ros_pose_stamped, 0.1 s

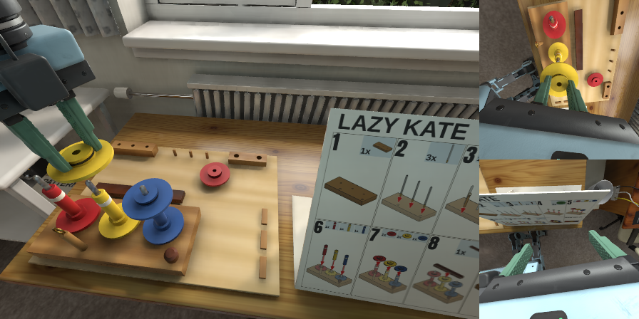R 320 -417 342, 0 0 -100, 0 -100 0, 110. L 433 190 234, 0 -1 -100, 86 -51 1, 31. Base. Head -3 46. Camera 241 -4 409, 69 -3 -72, -5 -100 0
right_pose: {position: {x: 0.3199, y: -0.4175, z: 0.3425}, orientation: {x: -1.000, y: 0.000, z: -0.001, w: 0.000}}
right_gripper: {position: 0.1100}
left_pose: {position: {x: 0.4329, y: 0.1905, z: 0.2343}, orientation: {x: 0.869, y: 0.494, z: -0.002, w: 0.005}}
left_gripper: {position: 0.0308}
base: {forward: 0.0000, left: 0.0000, turn_left: 0.000}
head: {pan: -0.049, tilt: 0.807}

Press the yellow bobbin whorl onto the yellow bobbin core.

right_pose: {position: {x: 0.3200, y: -0.4177, z: 0.3424}, orientation: {x: -1.000, y: 0.000, z: 0.000, w: 0.000}}
left_pose: {position: {x: 0.4380, y: 0.2121, z: 0.2123}, orientation: {x: 0.863, y: 0.506, z: 0.000, w: 0.001}}
left_gripper: {position: 0.0213}
base: {forward: 0.0000, left: 0.0001, turn_left: 0.000}
